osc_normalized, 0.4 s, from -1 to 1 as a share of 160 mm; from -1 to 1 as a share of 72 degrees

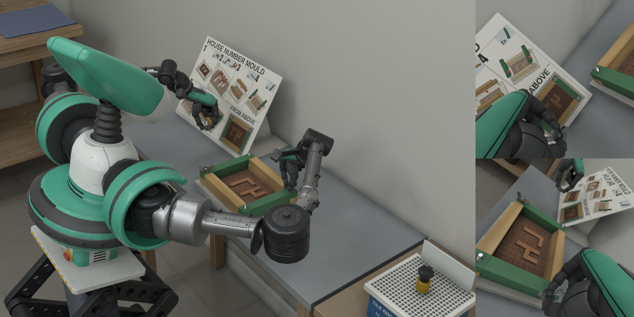R 518 -144 117, 2 3 -100, 23 97 4, 6, tips 15 31 125, 16 59 126, 7 45 63, -10 42 56, -22 41 51. L 512 250 115, 4 -2 -100, -93 36 -4, 7, tips 15 -32 124, 16 -63 125, 7 -44 67, -10 -41 59, -21 -41 53. Base. Camera -401 -1174 1089, 49 68 -55, 81 -59 0

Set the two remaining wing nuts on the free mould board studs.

[-0.482, 0.159, -0.008, -0.003, 0.001, 0.223, 1.00, 0.000, 0.000, 0.000, 0.000, 0.000, 0.000, 0.000, 0.000, 0.000, 0.000, 0.000, 0.000, 0.000, 0.000, 0.000, 0.181, -0.528, 0.013, -0.003, 0.001, 0.143, 1.00, 0.005, -0.008, 0.000, 0.001, 0.006, 0.001, 0.000, 0.000, 0.000, 0.000, 0.000, 0.000, 0.000, 0.000, 0.000, 0.000, 0.000, 0.000]
